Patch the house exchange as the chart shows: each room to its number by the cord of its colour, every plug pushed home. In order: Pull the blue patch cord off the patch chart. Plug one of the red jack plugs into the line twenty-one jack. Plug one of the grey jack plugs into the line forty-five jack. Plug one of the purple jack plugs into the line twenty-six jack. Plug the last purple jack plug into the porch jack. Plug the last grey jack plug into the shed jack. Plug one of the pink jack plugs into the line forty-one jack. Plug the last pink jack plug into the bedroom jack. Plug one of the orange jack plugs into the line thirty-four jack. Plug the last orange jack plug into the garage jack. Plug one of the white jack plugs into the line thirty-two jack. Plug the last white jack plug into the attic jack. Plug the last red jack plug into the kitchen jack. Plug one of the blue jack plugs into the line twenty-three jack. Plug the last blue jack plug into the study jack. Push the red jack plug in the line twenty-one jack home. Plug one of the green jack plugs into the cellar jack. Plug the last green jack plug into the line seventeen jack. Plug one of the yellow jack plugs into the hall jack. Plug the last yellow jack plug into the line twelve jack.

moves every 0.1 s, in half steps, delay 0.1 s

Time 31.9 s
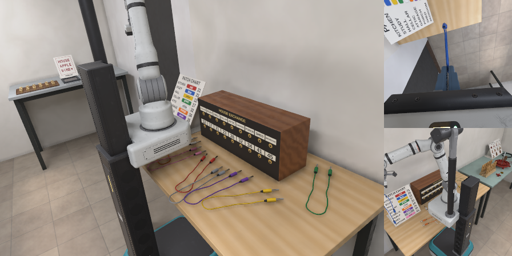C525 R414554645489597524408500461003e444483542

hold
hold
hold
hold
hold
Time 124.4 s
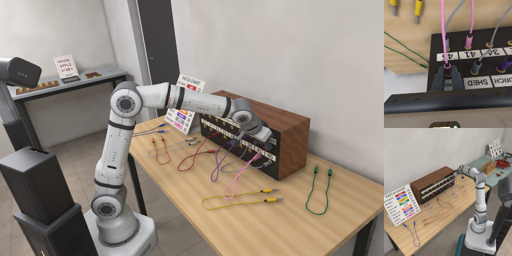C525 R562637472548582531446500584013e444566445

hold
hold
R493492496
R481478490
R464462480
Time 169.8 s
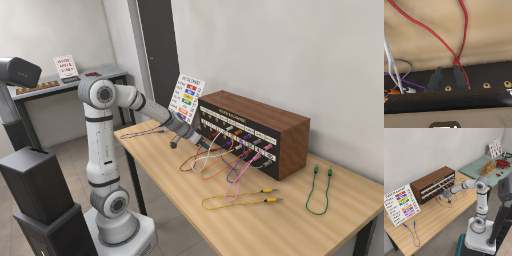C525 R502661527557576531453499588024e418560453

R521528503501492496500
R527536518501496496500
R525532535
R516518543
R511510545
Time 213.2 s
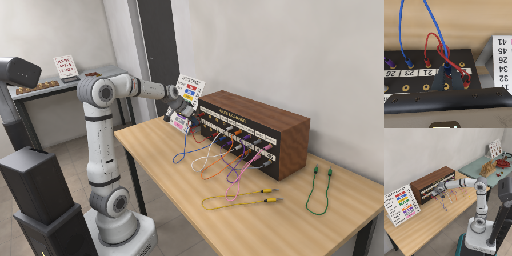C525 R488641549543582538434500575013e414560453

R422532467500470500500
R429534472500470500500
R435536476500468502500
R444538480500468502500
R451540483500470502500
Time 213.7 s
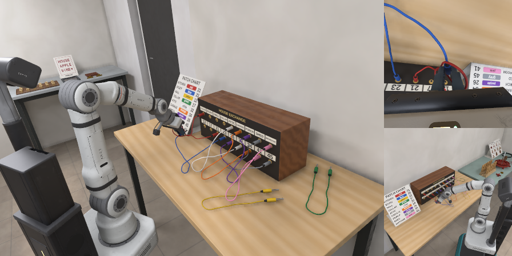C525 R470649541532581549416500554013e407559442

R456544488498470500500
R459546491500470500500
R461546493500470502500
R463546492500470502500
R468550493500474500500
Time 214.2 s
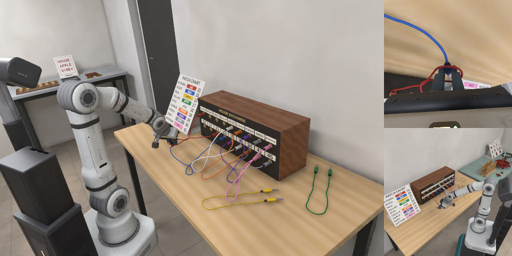C525 R461661539518581555405501531013e408559443

R470558493500478502500
R471558492
R473552492497494507500
R473538490
R472526488496498509517
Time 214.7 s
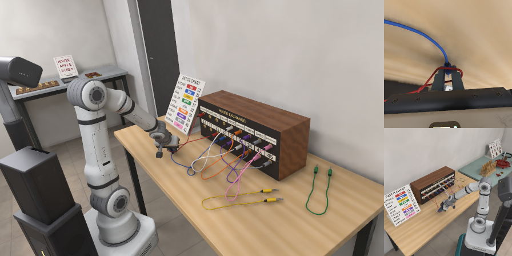C525 R460670539516580558402504522013e412559449

hold
R471520489
hold
hold
hold
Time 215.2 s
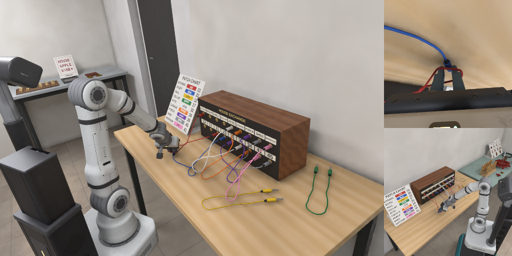C525 R460671539516580558403504522015e412559449

hold
hold
hold
hold
hold
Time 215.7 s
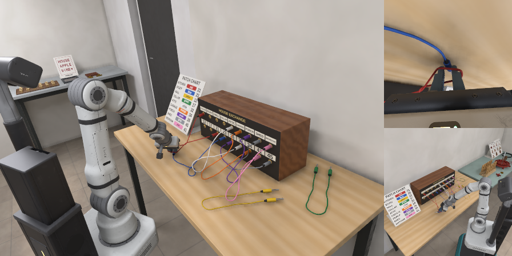C525 R460671539516580558403504522015e412559449

hold
hold
hold
hold
hold
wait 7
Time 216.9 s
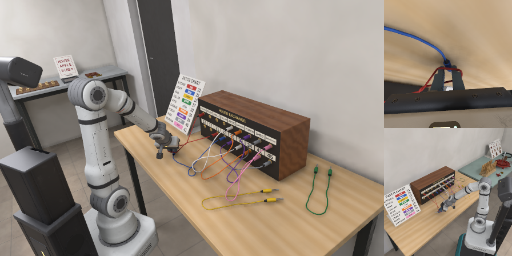C525 R460671539516580558403504522014e412559449

hold
hold
hold
hold
hold
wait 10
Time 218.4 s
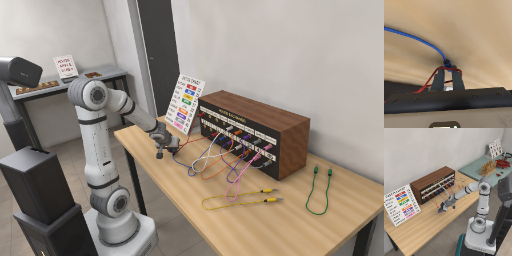C525 R460671539516580558403504522014e412559449

hold
hold
hold
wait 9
R471518492
R475518508
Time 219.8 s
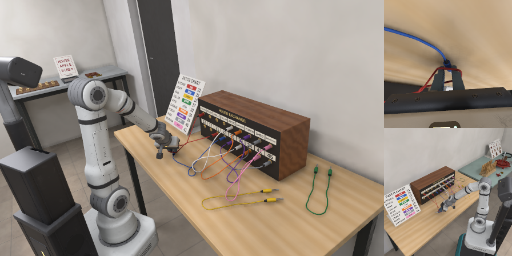C525 R460671539516580558403504522014e412559449

R480518527
R486516544
R490514554
R496510563
R498504562
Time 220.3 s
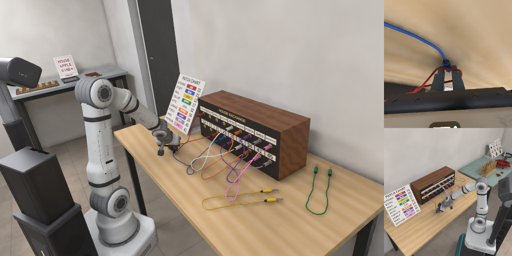C525 R461672549514581557402502522015e417561458

R499488549
R498470533499498502500
R493448506499498502500
R489438480
R484444450500500502497
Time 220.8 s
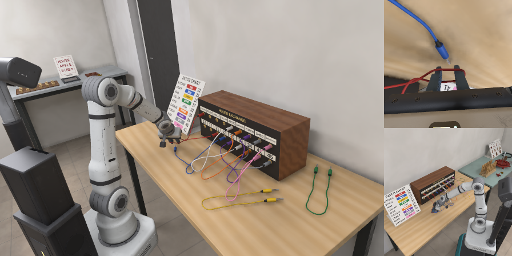C525 R461665556513582556402501521027e416560456

R481464430
R478486417
R478500415
R477508429
R475510448
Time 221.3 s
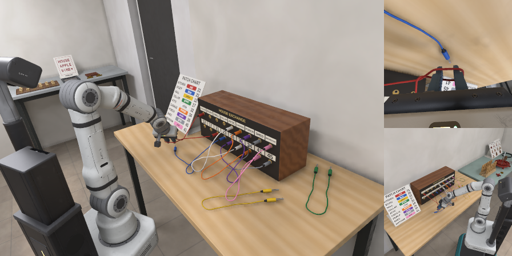C525 R459658539513581557402501521022e406559440

R473512465
R474510475495500505503
hold
hold
hold
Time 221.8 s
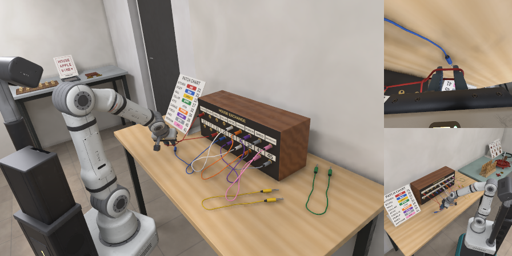C525 R459658535514581557402503520022e404559438

hold
hold
R486508483493508512490
R496510482488514517490
R508510482481518517490
R520508481477522514491
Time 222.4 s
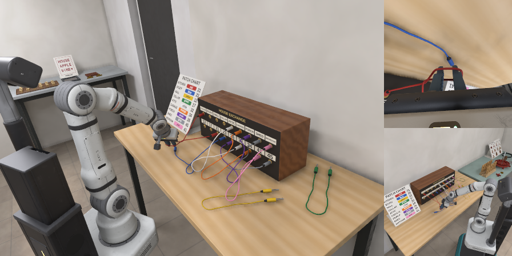C525 R460659534512585552403498526012e406559440

R532506486474524512494
R541504492476524510500
R546502493476524510505
R544500494478524509500
R538496495478522509500
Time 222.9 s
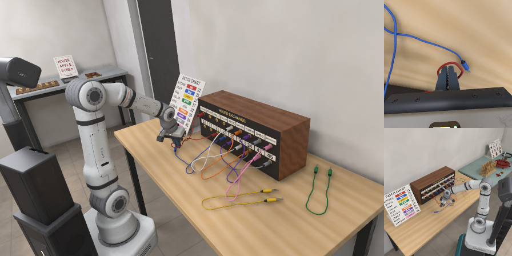C525 R470660532512595530411497546003e413559449

R532490496478518511500
R524478496477514514500
R518470498477510514500
R512464499479508513500
R508460500479508515500
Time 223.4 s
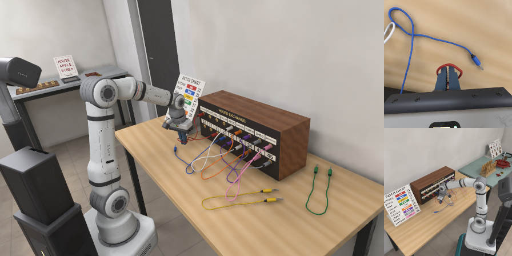C525 R476656531505599511417498556003e419560456

R506450501479506515500
R506442501481504515500
R504430501488500509500
R503420503497496503500
R499414504502492500500
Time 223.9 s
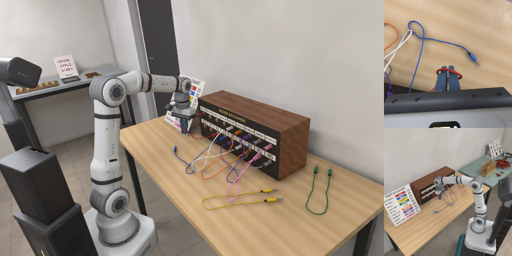C525 R477641531495600496419498559003e423562462

R499416504503490497500
R501432504503492497500
R500450502504494499500
R500474502
R500490500500500500500
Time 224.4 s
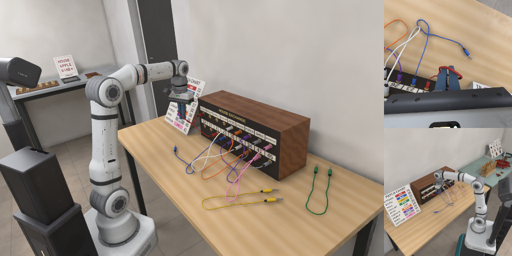C525 R478623532496600499416498553003e421561460

hold
hold
R500496502505502495495
R503494503509504487500
R503490505517508484500
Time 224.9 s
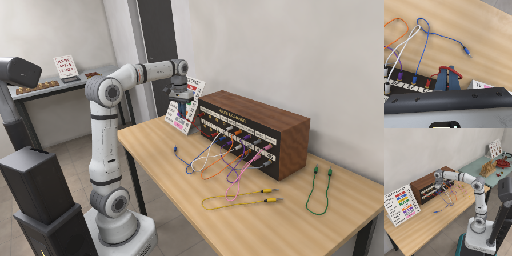C525 R478622533501600502416499555000e420561458

R506488507523510482500
R508488508526510481500
R509488510526510479500
R509488510526510479500
R508484508526510479500
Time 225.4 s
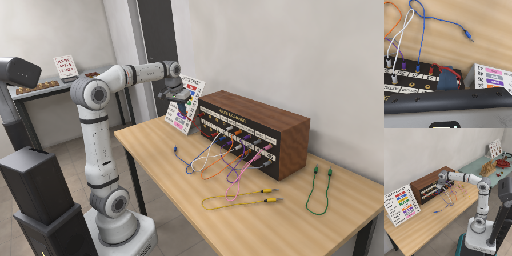C525 R480620536518596523421500562000e412559448

R503476503524510480500
R498468500520508481500
R492458492511506487500
R486452485505502495500
R483456481502500500500
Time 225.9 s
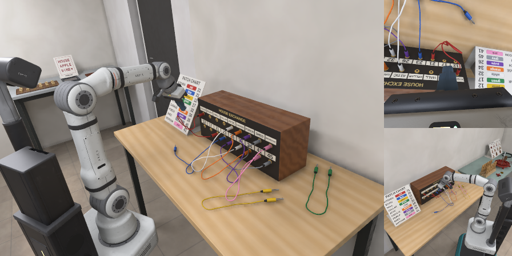C525 R479612535531588535425500567000e406559440

R484458483
R486462485
R489468488
R492482492
hold
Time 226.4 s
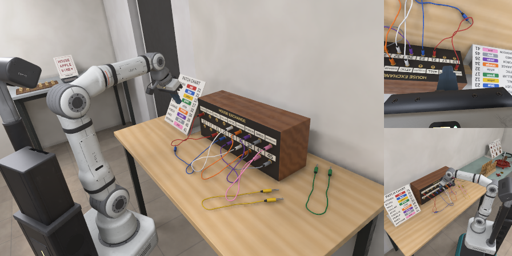C525 R476602531531588535425500566000e402559435

hold
hold
hold
hold
hold
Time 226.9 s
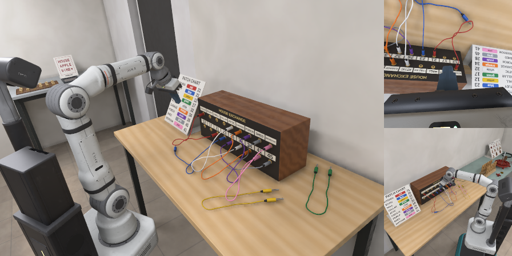C525 R476602531531588535425500566000e402559435

hold
hold
hold
hold
hold
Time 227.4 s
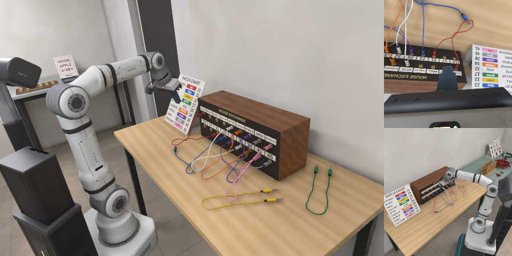C525 R476602531531588535425500566000e402559435

hold
hold
hold
hold
R497514503500494500524
R491530506501486498500
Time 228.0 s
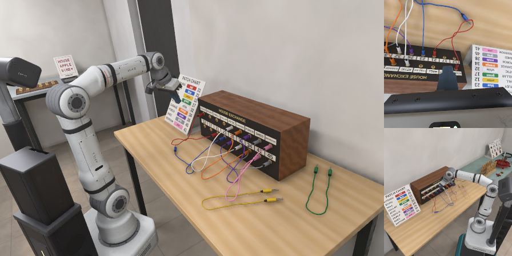C525 R476602531531588535425500566000e402559435

R486552511503478497500
R480568513503472497500
R479580515504468499500
R477584516506466499500
R477586516506464499500
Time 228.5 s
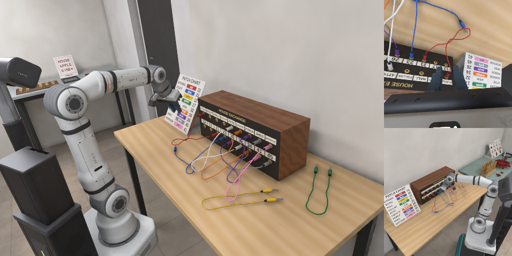C525 R471619534523587544412500547024e401559434

R477584516506464499500
R477584516506466499500
R477584516506466499500
R477584516506464499500
R479584517506464499500
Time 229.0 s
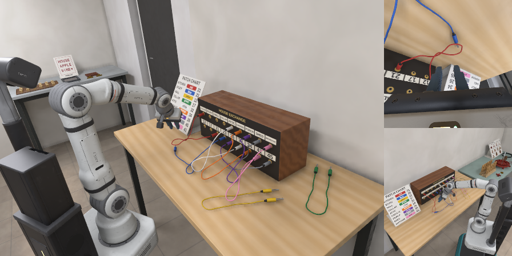C525 R465641538509584553402500517024e405559440

R482584519506470499500
R484578518504476501500
R489562515504486501500
R496542511502494500500
R499522504
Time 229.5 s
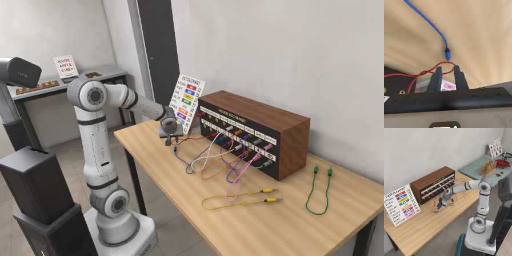C525 R461660542498582557400500497024e414559450

hold
hold
hold
R498510492
R499522486
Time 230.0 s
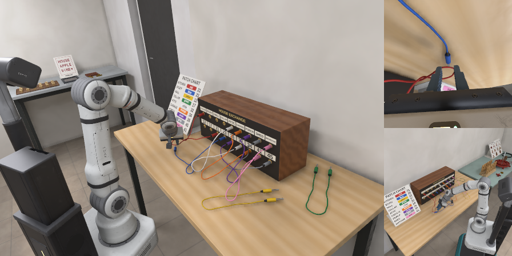C525 R461662543498582557400500496024e414559450

R500538490
R500548500
R500540518502500500500
R499524531
R498510533500500500500
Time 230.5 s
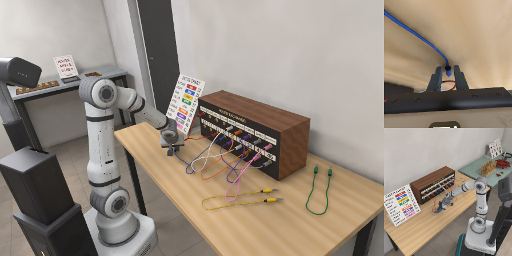C525 R461672544498582558400500496024e419561457

R499504529
R500502518
hold
R500500500
hold
R500500500500500500476
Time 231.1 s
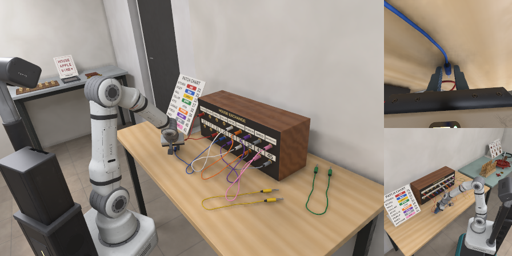C525 R461673548498582557400500496024e421561460

hold
hold
hold
hold
hold
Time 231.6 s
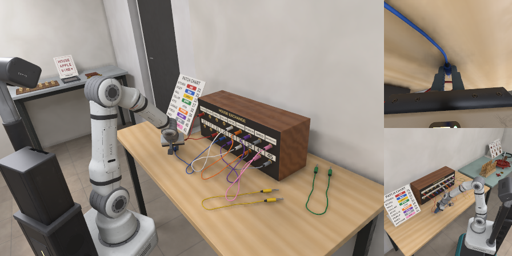C525 R461673548498582557400500496013e421561460

R501498487
R501496469
R500488455
R501476451
R500466459
R500460473
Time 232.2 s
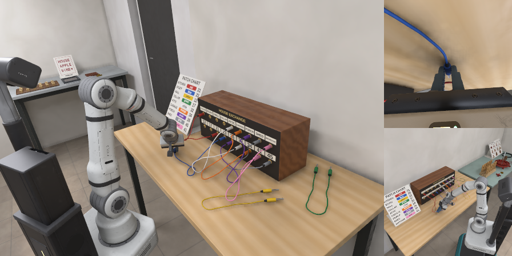C525 R461669539498582557400500496013e415560451

R499468488
hold
hold
hold
hold
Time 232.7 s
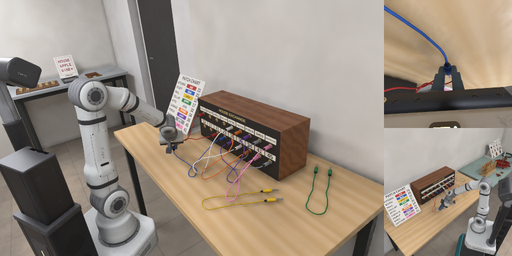C525 R461664537498582557400500496013e413559448

R500486500500508500500
R502470501498516500500
R502450501498526499500
R503438503496534499500
R505432503496538501500
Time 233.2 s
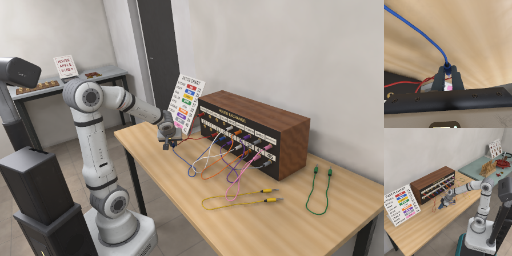C525 R462657537506583556401500510013e407559442

R509432504496538501500
R518440506498540500500
R527446508500540500500
R538454512500540500500
R546462514500540500500
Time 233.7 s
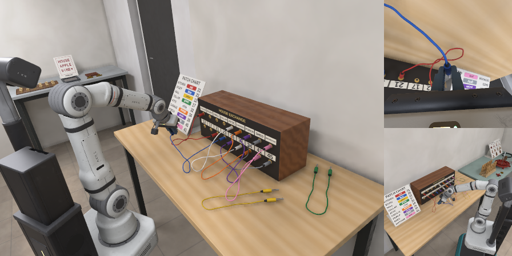C525 R466641539524583550410500543013e404559437

R553466516502540500500
R556470518502540500500
R556468518501540498500
R556472518501540498500
R560480521501536498500
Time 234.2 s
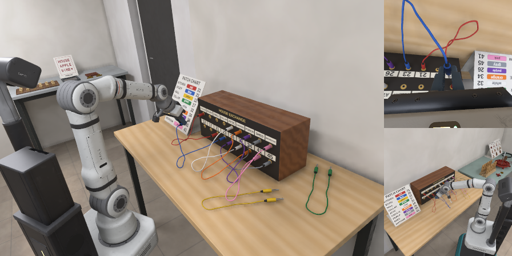C525 R479632544540583539430500572013e409559445

R566494527501532498500
R565512532501520498500
R557526532500510498500
R545530526
R534524523
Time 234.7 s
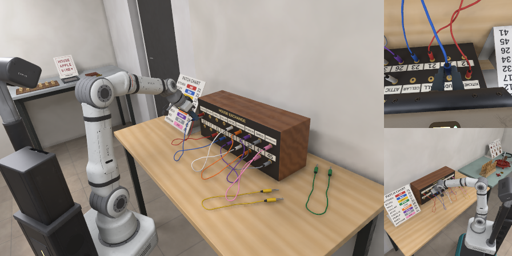C525 R494633550548582531445500584013e416560456

R519512512
R507504503
hold
hold
hold
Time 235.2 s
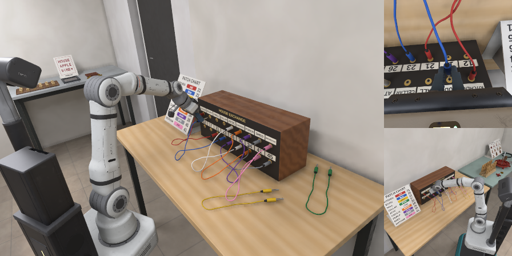C525 R498637553548582531445500584013e420561461

R503496505
R508494508500502502500
R513498511
R517500512
R522498513
R524498513
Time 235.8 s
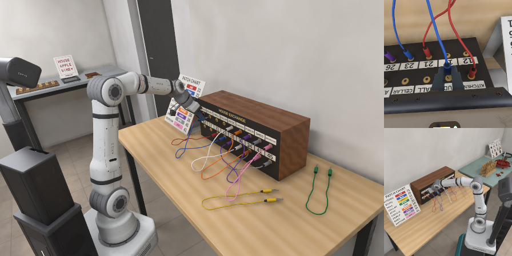C525 R501637556548582530446500584013e423562464

R526498516
R526500516
R529498520
R527496518
R523496517
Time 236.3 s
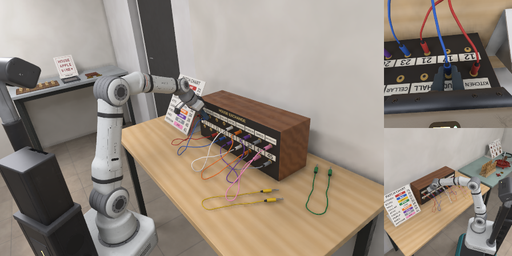C525 R505637558547583530446500584013e426564467

R515496513
R505496505
R496496499
R493496497
hold
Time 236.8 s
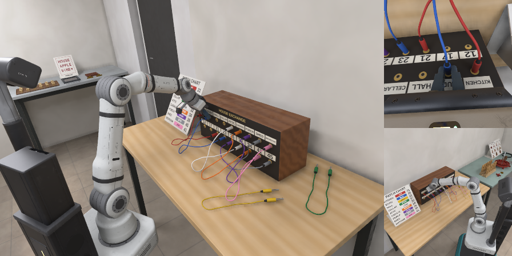C525 R507637559547583530446500584013e426564468

hold
R493494497500500500511
hold
hold
R498500500
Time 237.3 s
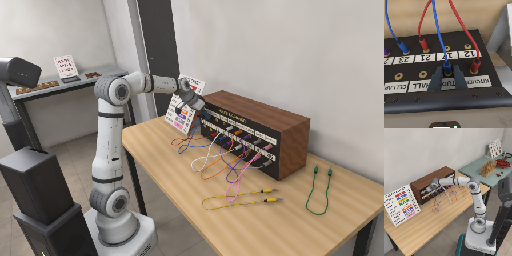C525 R506636559548582531446500584024e426564467

R493494497
R481478488
R466460477
R449448469
R452456452501498498500
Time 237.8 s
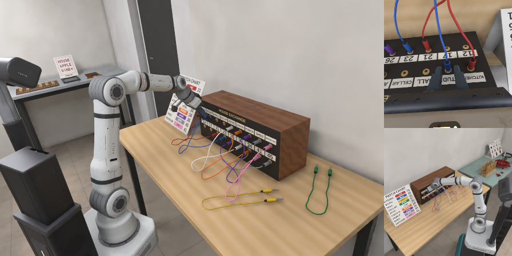C525 R500629555548582531446500584024e420561461

R466478428503498495500
R497516420503498495500
R526554436503500495500
R546584468503500495500
R549598501
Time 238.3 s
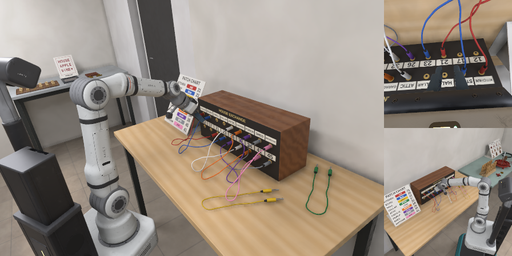C525 R501636540551579534445500584024e415559451

R548592519
R543576527
R536554522
R526538516
R517522510
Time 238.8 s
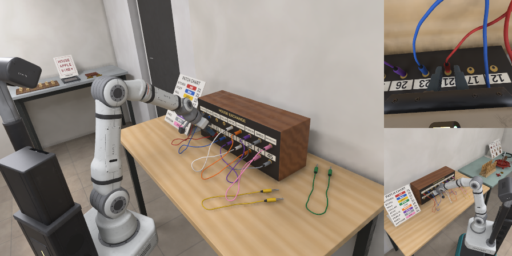C525 R511653545551579534445500584024e425562462

R507508504
R500500502
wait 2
R502500500
R504502499500500500476
hold
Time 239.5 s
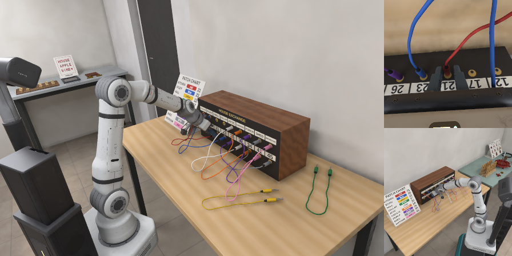C525 R512655546551579534445500584024e427563465

hold
hold
hold
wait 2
R502498501
R507498504
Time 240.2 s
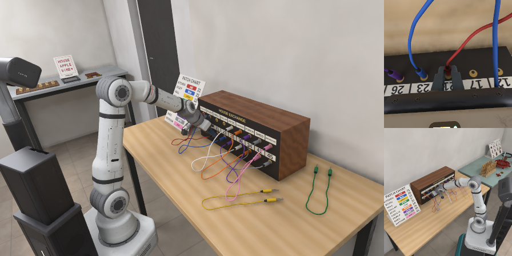C525 R513656546551579534445500584013e428564465

R513498509
R520500514
hold
hold
R505498505
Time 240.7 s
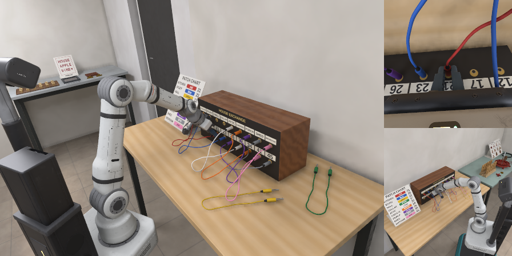C525 R514656546551580533445500584013e429564466

R500498502
R498498500
hold
hold
R498498500500498498511
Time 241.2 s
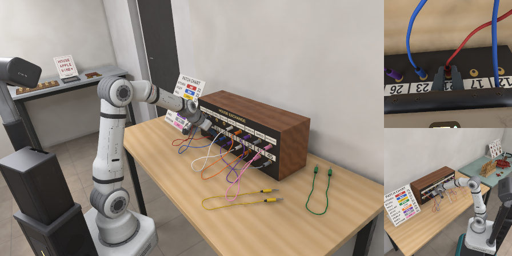C525 R514656546551579533446500584013e429564465

hold
hold
R498498500502500500500
hold
hold
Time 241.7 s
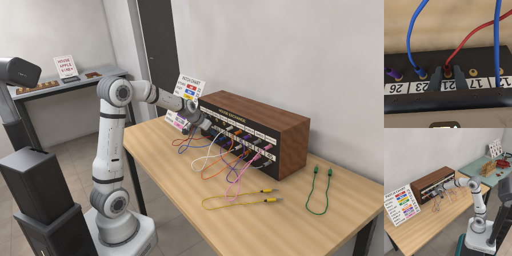C525 R513656546552579534445500584024e428564465

R495492497
R483480490
R471462482
R464446478
R461430474
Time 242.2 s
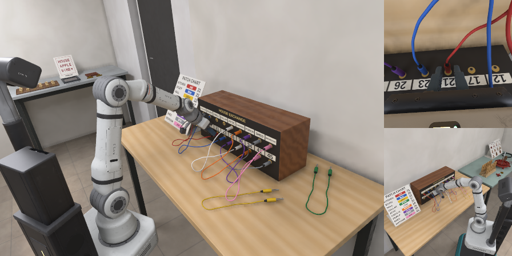C525 R509650544552578534445500584024e423562459

R460418469
R473418457498498500500
R500428438500494500500
R528448426500492502500
R548468419500492502500
